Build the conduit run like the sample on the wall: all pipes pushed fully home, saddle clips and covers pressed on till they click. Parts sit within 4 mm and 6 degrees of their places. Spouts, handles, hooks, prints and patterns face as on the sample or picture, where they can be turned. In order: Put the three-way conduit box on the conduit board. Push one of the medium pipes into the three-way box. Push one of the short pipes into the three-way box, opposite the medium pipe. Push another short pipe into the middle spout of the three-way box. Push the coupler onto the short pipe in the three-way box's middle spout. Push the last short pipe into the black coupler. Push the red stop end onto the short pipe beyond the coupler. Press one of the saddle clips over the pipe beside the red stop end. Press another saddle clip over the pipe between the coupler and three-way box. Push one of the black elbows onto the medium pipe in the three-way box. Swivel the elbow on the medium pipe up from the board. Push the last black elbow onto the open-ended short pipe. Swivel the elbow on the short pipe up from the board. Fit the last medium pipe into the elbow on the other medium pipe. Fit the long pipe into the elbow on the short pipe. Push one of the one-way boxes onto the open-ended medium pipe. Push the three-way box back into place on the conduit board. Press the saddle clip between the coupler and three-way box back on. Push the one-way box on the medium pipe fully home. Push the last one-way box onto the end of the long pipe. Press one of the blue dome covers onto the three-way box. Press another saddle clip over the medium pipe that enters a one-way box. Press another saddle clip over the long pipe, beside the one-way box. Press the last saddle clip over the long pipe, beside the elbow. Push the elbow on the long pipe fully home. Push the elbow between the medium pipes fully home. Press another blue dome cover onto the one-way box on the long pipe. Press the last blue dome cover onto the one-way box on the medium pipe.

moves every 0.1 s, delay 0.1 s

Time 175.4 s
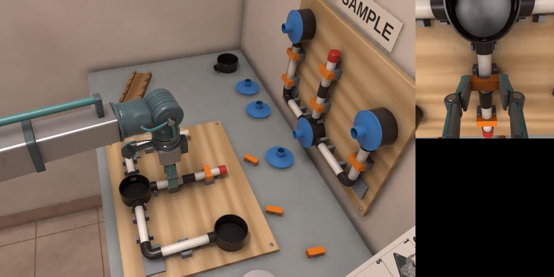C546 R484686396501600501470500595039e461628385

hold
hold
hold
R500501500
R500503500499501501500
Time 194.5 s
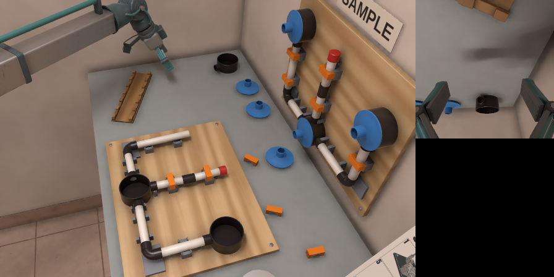C546 R471685523541591512471500596096e434632495

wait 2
B504500500
B513500500
B527500500
B541500500
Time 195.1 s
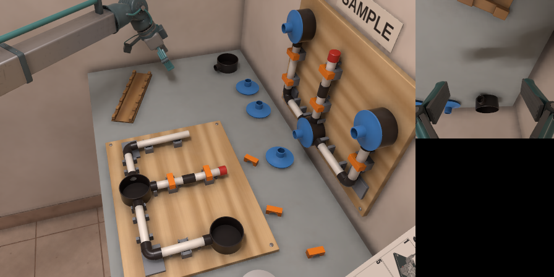C546 R472685523541591512471500596096e435632496

B553500500
B560500500
B565500500
B565500500
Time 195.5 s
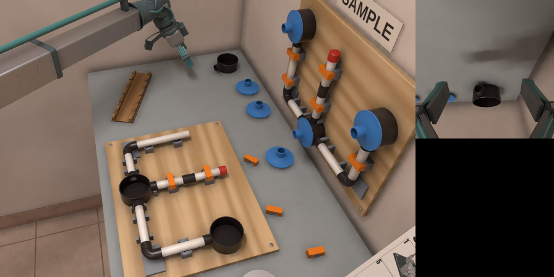C546 R491685529541591512471500596096e454632502

B562500500
B555500500
B546500500
B533500500
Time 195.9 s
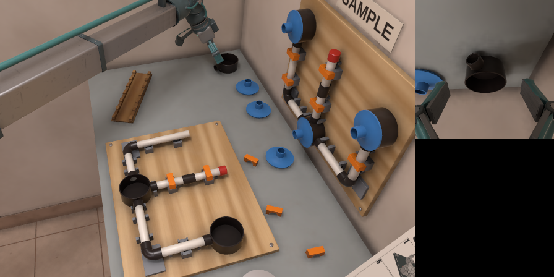C546 R516685537540591512471500596096e479632509

B519500500
hold
hold
hold
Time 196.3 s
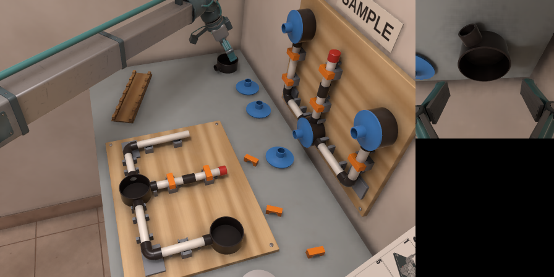C546 R525685540540591512471500596096e488632512

hold
hold
hold
hold
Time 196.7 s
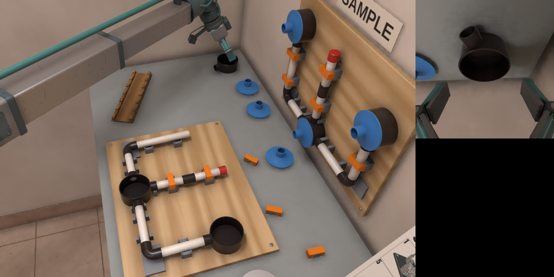C546 R525685539540591512471500596096e487632512

R499506500
R498513500
R498523500
R499529500
R500528500
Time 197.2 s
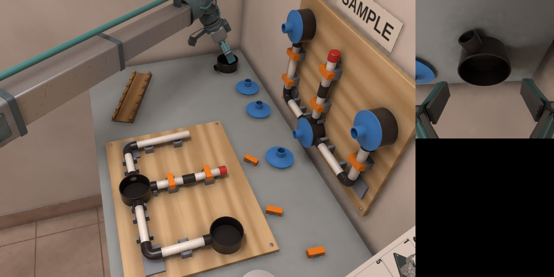C546 R524688539540591512471500596096e487635512

R500522500
hold
hold
R500502500
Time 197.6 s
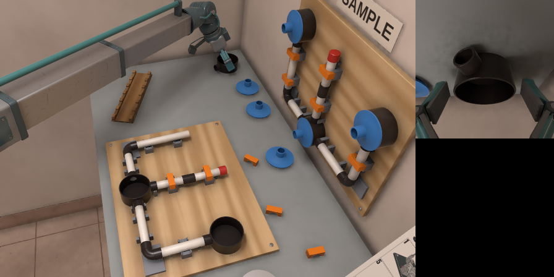C546 R524696539540591512471500596096e487642512

R500501500500500500472
hold
R500500500
hold
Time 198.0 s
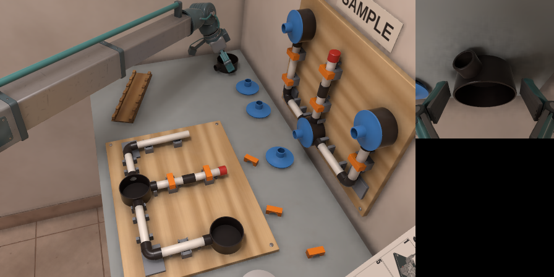C546 R524697539540591512471500596091e487643512

hold
hold
hold
hold
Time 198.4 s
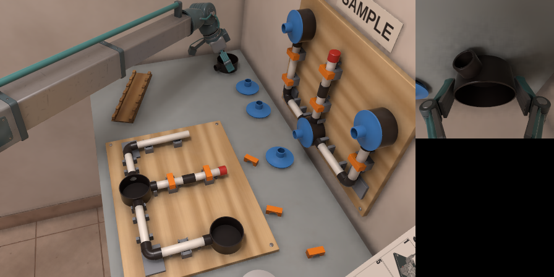C546 R524697539540591512471500596079e487642512

R500492500
R500482497
R497468487500501500500
R494460472500503500500
R490461451500505500500
